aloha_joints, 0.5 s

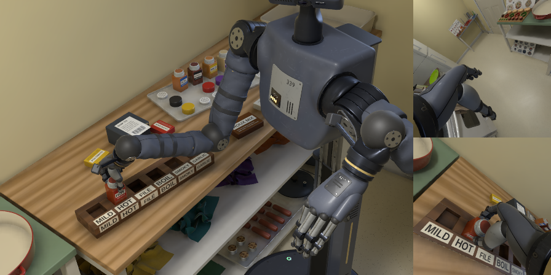R joints 22 1 -3 92 -35 -105 69, 535 -311 100, -1 1 -100, 20 -98 -1, 42, tips 16 17 124, 24 74 125, 7 74 125, -10 42 56, -22 42 51. L joints -21 80 65 121 89 -98 22, 374 440 463, 0 0 -100, -100 0 0, 96, tips 15 12 123, 21 -106 124, 4 -106 125, -13 -107 122, -28 -104 102. Torso joints 808. Base. Camera 883 955 1238, -38 -70 -61, -85 52 -6
[-0.371, 1.391, 1.138, 2.119, 1.550, -1.715, 0.388, 1.00, 0.015, 0.012, 0.123, 0.021, -0.106, 0.124, 0.004, -0.106, 0.125, -0.013, -0.107, 0.122, -0.028, -0.104, 0.102, 0.377, 0.019, -0.058, 1.611, -0.616, -1.830, 1.210, 0.44, 0.016, 0.017, 0.124, 0.024, 0.074, 0.125, 0.007, 0.074, 0.125, -0.010, 0.042, 0.056, -0.022, 0.042, 0.051, 0.808, 0.000, 0.000, 0.000]

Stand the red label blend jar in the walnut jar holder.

[-0.371, 1.390, 1.138, 2.121, 1.550, -1.716, 0.388, 1.00, 0.015, 0.012, 0.123, 0.021, -0.106, 0.124, 0.004, -0.106, 0.125, -0.013, -0.107, 0.122, -0.028, -0.104, 0.102, 0.363, 0.028, -0.065, 1.587, -0.602, -1.802, 1.239, 0.29, 0.017, 0.046, 0.117, 0.022, 0.060, 0.122, 0.006, 0.060, 0.121, -0.010, 0.042, 0.057, -0.021, 0.042, 0.051, 0.808, 0.000, 0.000, 0.000]
